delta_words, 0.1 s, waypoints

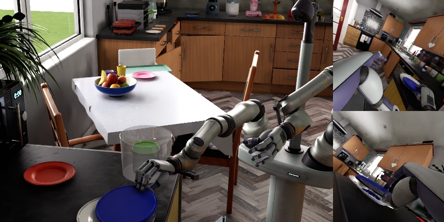R -66 794 1371, -57 55 -61, -37 -84 -40, 9, tips 17 40 136, 24 65 138, 6 65 137, -13 63 133. L 283 663 1429, -91 41 -5, 2 15 99, 106, tips 17 32 124, 31 -134 125, 5 -135 125, -20 -134 121. Camera 846, 1 35 94, 100 -1 0

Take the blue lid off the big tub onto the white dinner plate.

R left 1 up 2 near 1 tipaway 0 open 6t500495500i501506500m500505501r499506499 L right 0 tipaway 0t500500500i500500499m500500500r500500500
